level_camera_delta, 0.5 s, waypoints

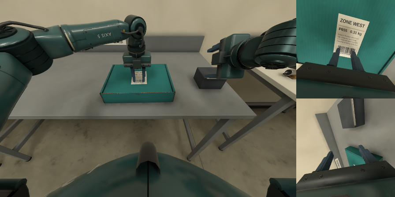R 233 178 364, -2 56 83, 1 83 -56, 80. L -45 283 416, 0 100 1, 100 0 3, 34. Base. Head 0 45. Camera 362, 0 71 71, 100 0 0

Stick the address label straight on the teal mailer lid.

R500500500501500500500 L500506500500500500500 B500500500
